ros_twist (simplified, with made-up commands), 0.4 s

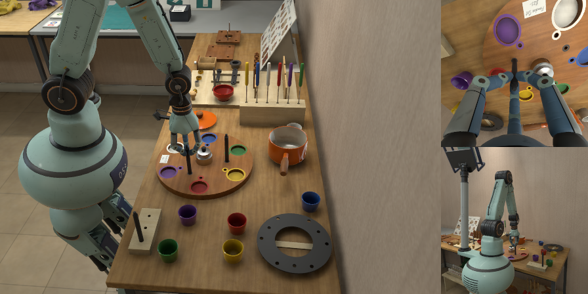R 302 16 117, 2 -2 -100, 71 70 0, 7, tips 0 -11 146, 10 5 146, -10 6 146. Base. Camera 518 -928 882, -9 78 -62, 100 9 -3

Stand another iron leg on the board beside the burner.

twist: {linear: {x: 0.000, y: 0.000, z: 0.000}, angular: {x: 0.00, y: 0.00, z: 0.00}}
gripper: {position: 0.015}
thumb: {thumb_x: 0.000, thumb_y: -0.047, thumb_z: 0.021}
index: {index_x: 0.056, index_y: 0.032, index_z: 0.031}
middle: {middle_x: -0.053, middle_y: 0.030, middle_z: 0.030}
cmd_vel: {linear: {x: 0.000, y: 0.000}, angular: {z: 0.000}}
